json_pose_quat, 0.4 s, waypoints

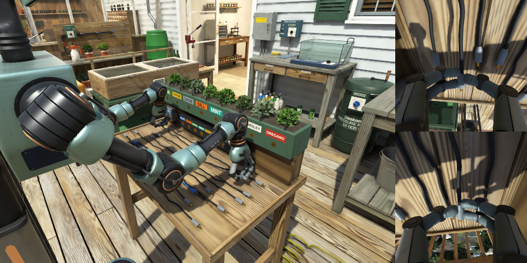R 607 -255 43, 5 -20 -98, 100 -2 6, 5, tips 0 -13 130, 12 8 131, -12 10 132. L 606 367 43, 6 20 -98, -100 1 -6, 5, tips 0 12 130, 12 -9 130, -12 -10 131. Base. Camera 28 -704 629, 55 69 -47, 77 -63 -3
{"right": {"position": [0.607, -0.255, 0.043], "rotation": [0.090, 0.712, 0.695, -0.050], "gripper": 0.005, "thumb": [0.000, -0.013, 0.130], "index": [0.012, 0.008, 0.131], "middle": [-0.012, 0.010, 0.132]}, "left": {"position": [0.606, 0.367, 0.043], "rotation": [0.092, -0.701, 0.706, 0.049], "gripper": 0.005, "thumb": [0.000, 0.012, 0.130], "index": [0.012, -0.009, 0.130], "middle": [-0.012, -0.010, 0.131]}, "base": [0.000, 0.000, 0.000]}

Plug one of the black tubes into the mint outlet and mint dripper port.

{"right": {"position": [0.598, -0.253, 0.101], "rotation": [0.104, 0.709, 0.696, -0.039], "gripper": 0.000, "thumb": [0.000, 0.010, 0.111], "index": [0.012, -0.012, 0.116], "middle": [-0.012, -0.013, 0.116]}, "left": {"position": [0.597, 0.366, 0.105], "rotation": [0.101, -0.698, 0.708, 0.039], "gripper": 0.000, "thumb": [0.000, -0.006, 0.117], "index": [0.012, 0.005, 0.121], "middle": [-0.012, 0.007, 0.120]}}
